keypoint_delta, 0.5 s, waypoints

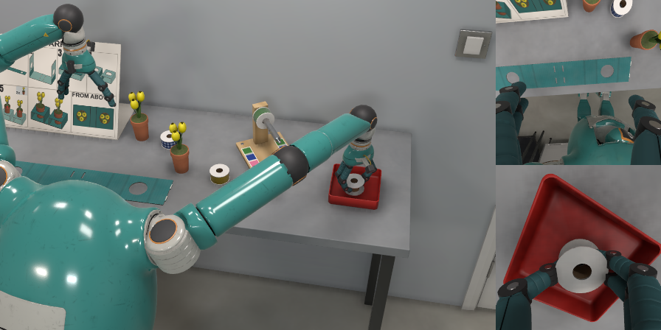R 279 1244 1316, 0 100 0, -94 0 -35, 26, tips 0 -21 144, 12 22 145, -12 21 145. L -457 983 1397, 0 100 0, 95 0 -32, 126, tips 0 75 145, 12 -74 147, -12 -74 147. Base. Camera 1272, -1 66 75, 100 2 0

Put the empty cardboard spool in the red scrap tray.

R500504500487500495514500505t500506499i500494499m500495499 L500500500 B500500500
